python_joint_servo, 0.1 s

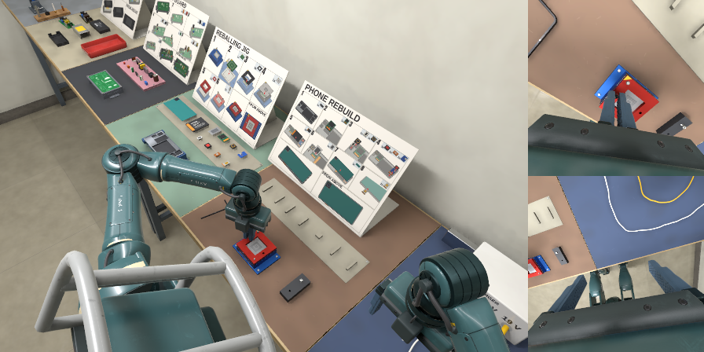R joints 114 34 -74 97 -64 115 -108, 393 -139 272, 0 0 -100, 0 -100 0, 110. L joints 113 71 -110 121 -83 87 -101, 377 300 53, 1 0 -100, 50 -87 1, 6. Torso joints 254. Base. Camera 74 -171 890, 41 55 -73, 81 -59 1
right.servo_j([1.995, 0.596, -1.293, 1.693, -1.118, 2.011, -1.891])
right.gripper.move(0.110)
left.servo_j([1.972, 1.232, -1.919, 2.119, -1.449, 1.520, -1.758])
left.gripper.move(0.006)
torso.move(0.254)
base.move(0.000, 0.000, 0.000)

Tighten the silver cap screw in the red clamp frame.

right.servo_j([1.993, 0.596, -1.294, 1.695, -1.119, 2.010, -1.890])
left.servo_j([1.941, 1.237, -1.890, 2.120, -1.458, 1.528, -2.289])
left.gripper.move(0.000)
